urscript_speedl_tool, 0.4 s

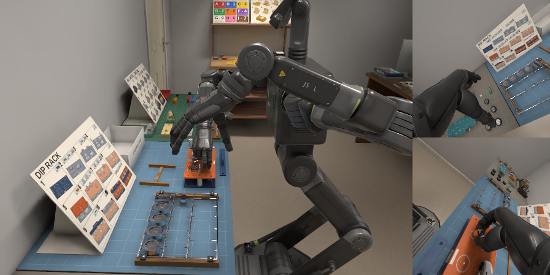R 5 610 1089, 0 100 0, -3 0 -100, 15, tips 14 31 124, 23 61 126, 6 62 125, -10 43 56, -21 42 51. L -7 317 648, 0 100 0, 100 0 -4, 96, tips 15 12 123, 21 -106 124, 4 -106 125, -13 -107 122, -28 -104 102. Base. Camera 687, 0 42 91, 100 0 0

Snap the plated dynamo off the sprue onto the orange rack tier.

speedl(in_tool([0.004, -0.001, 0.011, 0.00, 0.00, 0.00]), a=5) # right
rq_move(255) # right
set_thumb([0.000, 0.000, 0.000]) # right
set_index([0.000, 0.000, 0.000]) # right
set_middle([0.000, 0.000, 0.000]) # right
set_ring([0.000, 0.000, 0.000]) # right
set_little([0.000, 0.000, 0.000]) # right
speedl(in_tool([0.000, 0.000, 0.000, 0.00, 0.00, 0.00]), a=5) # left
rq_move(0) # left
set_thumb([0.000, 0.000, 0.000]) # left
set_index([0.000, 0.000, 0.000]) # left
set_middle([0.000, 0.000, 0.000]) # left
set_ring([0.000, 0.000, 0.000]) # left
set_little([0.000, 0.000, 0.000]) # left
set_base([0.000, 0.000, 0.000])
